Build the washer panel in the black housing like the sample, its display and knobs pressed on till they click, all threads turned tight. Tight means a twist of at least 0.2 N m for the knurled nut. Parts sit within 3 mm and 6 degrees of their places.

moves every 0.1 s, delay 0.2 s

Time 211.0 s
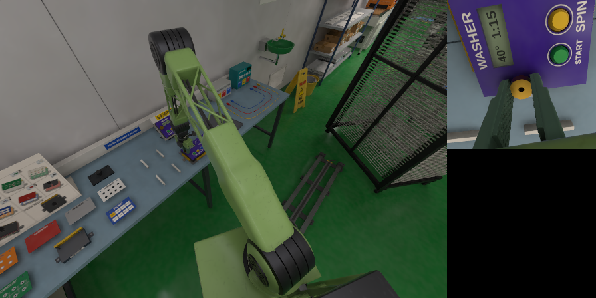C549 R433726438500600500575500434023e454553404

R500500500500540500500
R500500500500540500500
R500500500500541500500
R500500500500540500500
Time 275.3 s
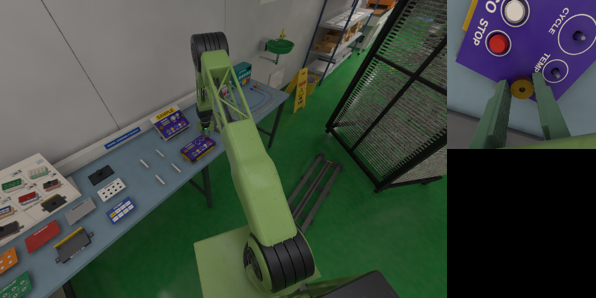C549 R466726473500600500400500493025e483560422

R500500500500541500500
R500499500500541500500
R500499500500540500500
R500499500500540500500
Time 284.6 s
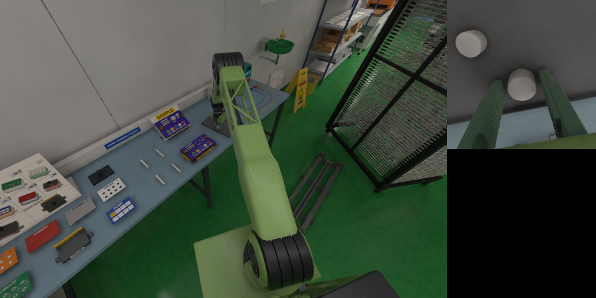C549 R485733508500600500582500443045e501581435

hold
hold
hold
hold
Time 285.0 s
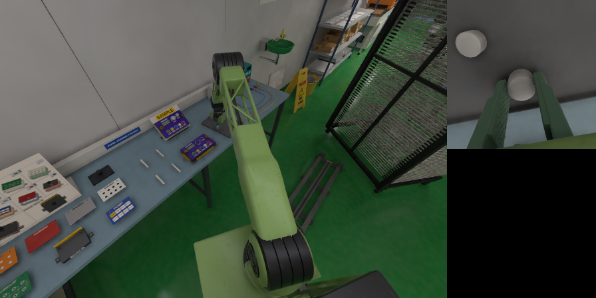C549 R485733508500600500582500443031e501581435

R500490500
R499478499
R495468493500501500500
R489467485
R480474476500502500500
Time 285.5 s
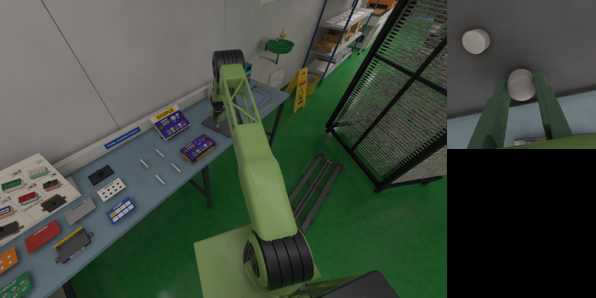C549 R485728508500600500582500443031e501577434

R474484467500503500500
R472490464500503499500
R471490464500503500500
R471491463499503500500
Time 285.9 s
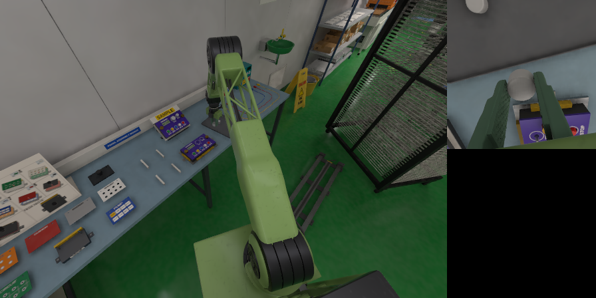C549 R477717497500600501580501440031e495564427

R471491463499503500500
R471490464499503500500
R472490464500503500500
R472491465500503500500
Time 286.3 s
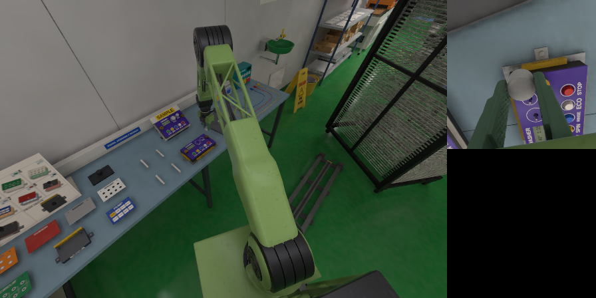C549 R464713481500600501577500437031e485554419

R475492468499503500500
R482498477
R489503487
R495504494
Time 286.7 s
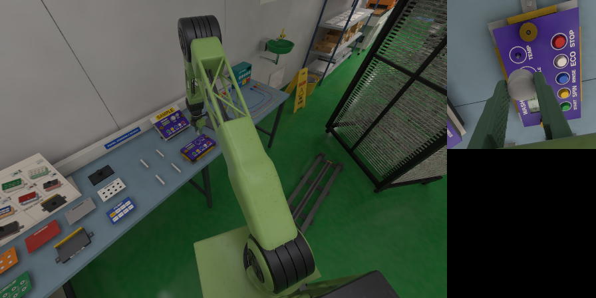C549 R452709466500600501574500433031e475546411

hold
hold
hold
R501509501
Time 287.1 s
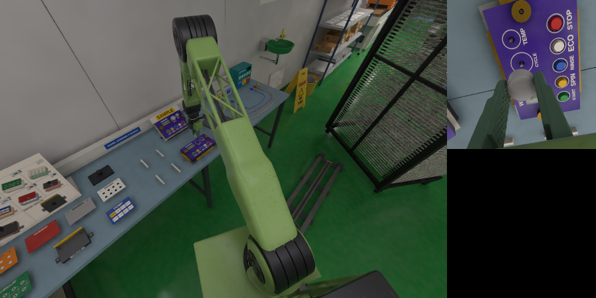C549 R449710462500600500574500433031e473546410

R501519501
R500525500
R500524499
R501519500
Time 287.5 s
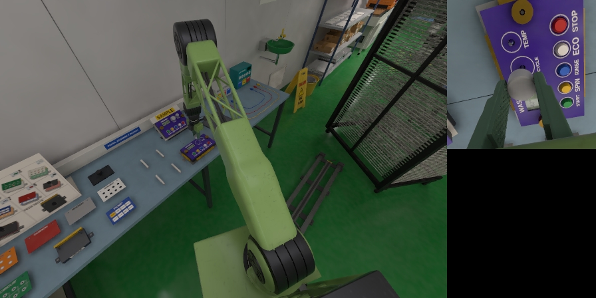C549 R450717462500600500574500433031e472551412

R501516500
R500513500
R500513500
R500514500
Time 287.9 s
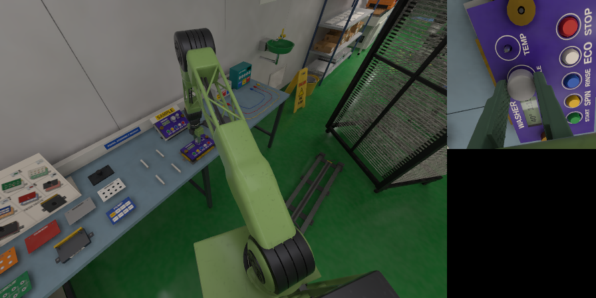C549 R450724462500600500574500433031e471556415

R500516500
R500517500500500500500
hold
hold
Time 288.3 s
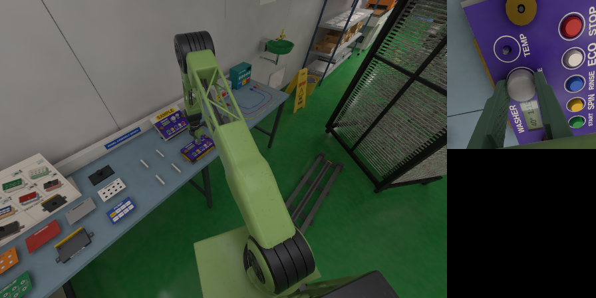C549 R449726463500600500574500433031e470559416

hold
R500509500
R500504500
R500499500
R500495500
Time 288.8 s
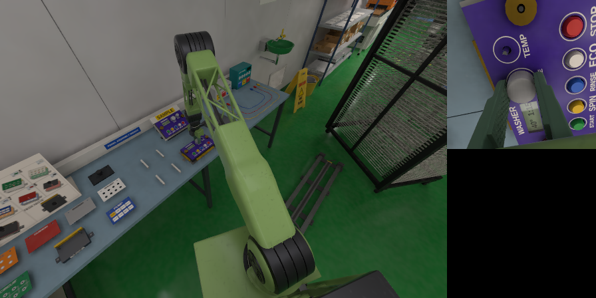C549 R450726462500600500574500433031e470558416

R500494500
hold
hold
hold
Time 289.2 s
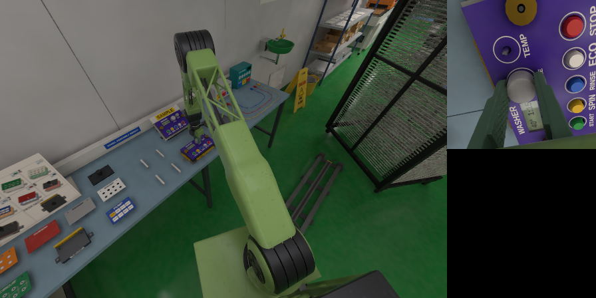C549 R450725462500600501574500433031e470557415

R500500500
R500503500499501500510
R500502500499501500509
R501500500500500500500
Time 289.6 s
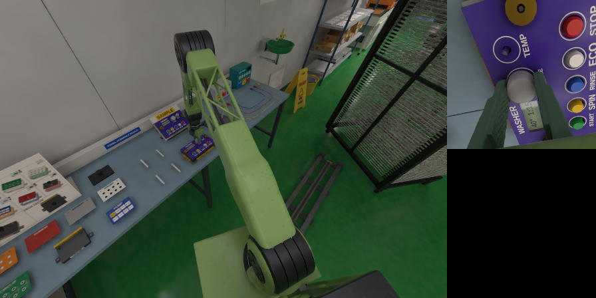C549 R450725462500600501574500433031e470558415

hold
R500499500
R502490504
R506481510500499500496
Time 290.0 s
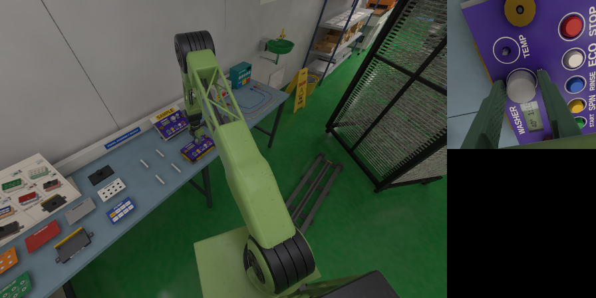C549 R450726462500600501574500433040e470558416

R515485524
R523493538500498500500
R527499545500497500500
R527500545500497500500
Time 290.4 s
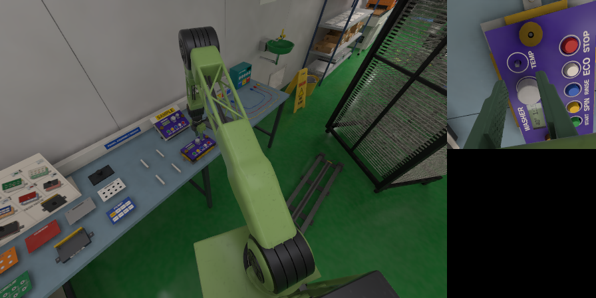C549 R456720473500600500575500434036e477556418

R527501545500497500500
R527502546
R527501546501498500500
R527501546501497500500
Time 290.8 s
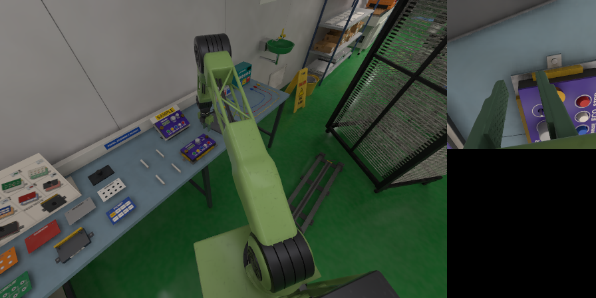C549 R467720490500600500578500437036e486562423

R527501546500497500500
R527502545500498500500
R525502543501498500500
R523503538501498500500
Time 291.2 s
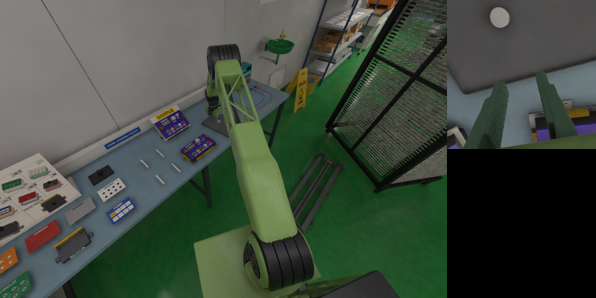C549 R478720511500600500580500440036e496573431

R514510524501498500500
R506517511
R501512502
R500504500
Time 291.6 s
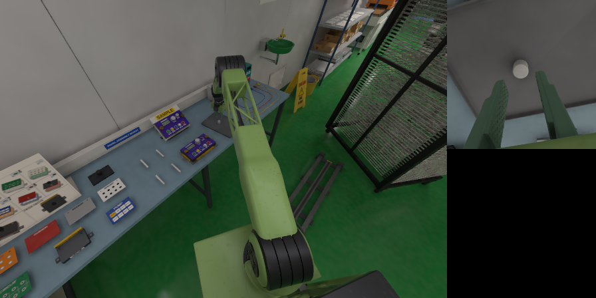C549 R486723524500600500582500442036e503585436

hold
hold
hold
hold
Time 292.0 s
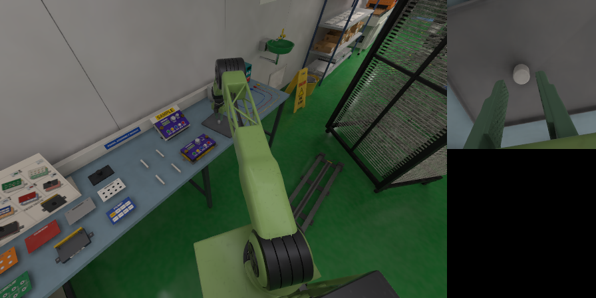C549 R487725525500600501582500442036e503587437

R499508500
R499516500
R499519500
R500516500
R500509500
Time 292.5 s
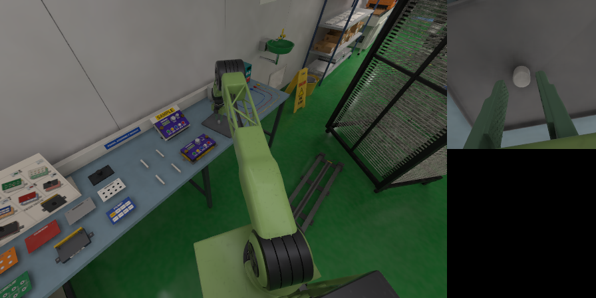C549 R486730525500600500582500442036e503592438

hold
hold
R500500500500500500478
hold
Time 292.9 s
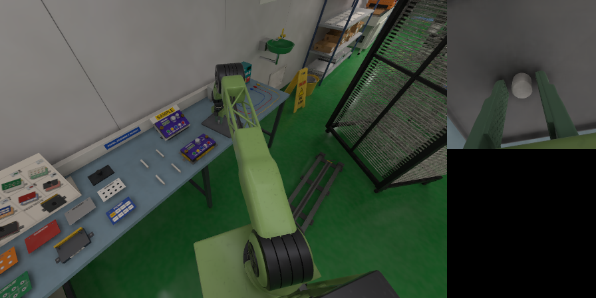C549 R486733525500600501582500442036e503594439

hold
hold
hold
hold
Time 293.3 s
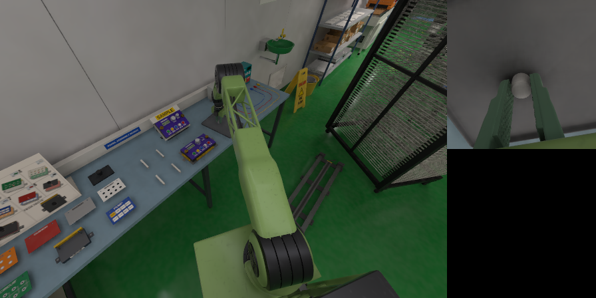C549 R486733525500600501582500442022e503594439

hold
hold
R500488500
R500476499
R497465493
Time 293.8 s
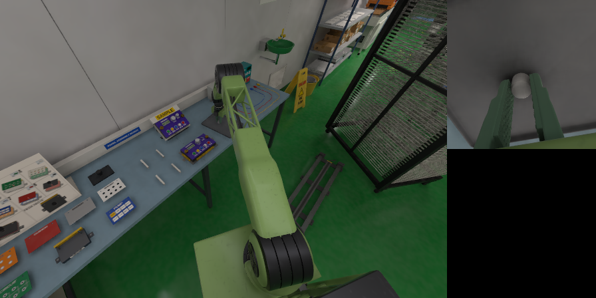C549 R486732524500600501582500442022e503592438

R491464485499501500500
R484473473499502500500
R479486462499503500500
R475494457500503500500
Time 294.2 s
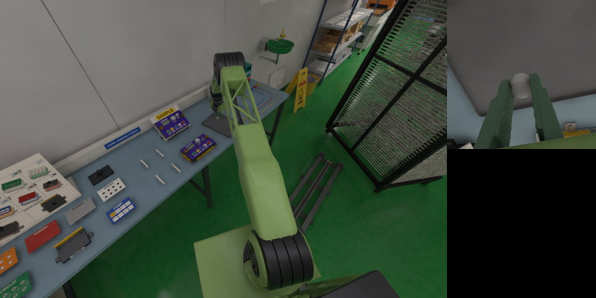C549 R484719520500600501581501441022e502581435

R474494457500503500500
R475494457499503500500
R475495457499503500500
R475495457500503500500
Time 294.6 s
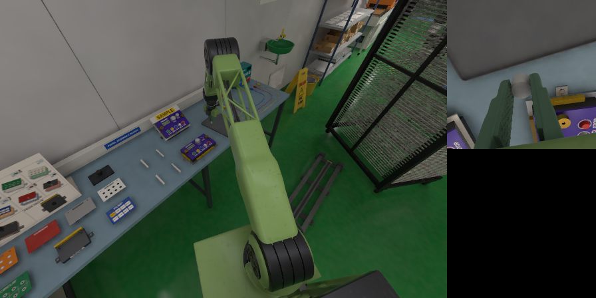C549 R473715501500600501578501438022e494566428

R475495457499503500500
R476495458499503500500
R478497461499503500500
R484500472
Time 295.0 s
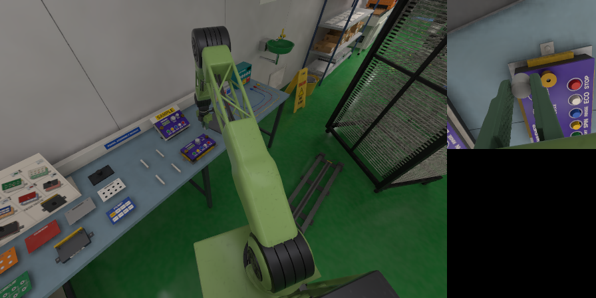C549 R462713482500600500575500434022e485556420

R491505484500501500500
R496505493
R498501498
hold
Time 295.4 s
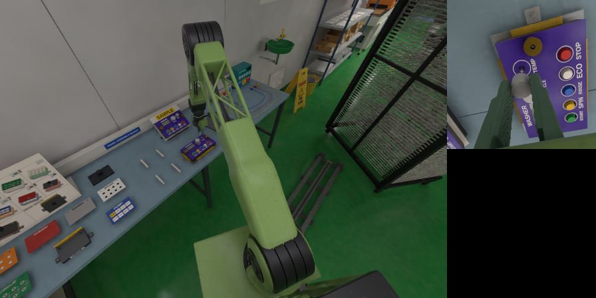C549 R456714471500600500573500432022e478551415

hold
R500511500
R500521500
R500523501
R500518501
